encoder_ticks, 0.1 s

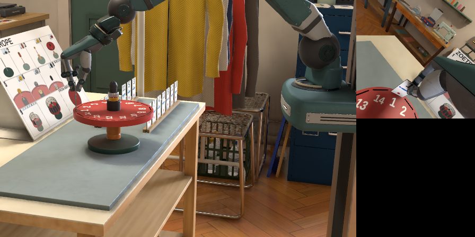R joints -15 36 83 20 10, 717 193 176, 4 12 -99, 99 11 5, 0, tips 15 38 125, 17 52 126, 6 44 69. Torso joints 600. Camera 363 1689 541, 5 -96 -28, -100 -6 2
1881,2458,2996,2280,2165,0,15,38,125,17,52,126,6,44,69,600

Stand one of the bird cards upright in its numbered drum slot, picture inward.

1875,2473,2971,2313,2174,0,16,44,123,18,46,124,6,44,69,600
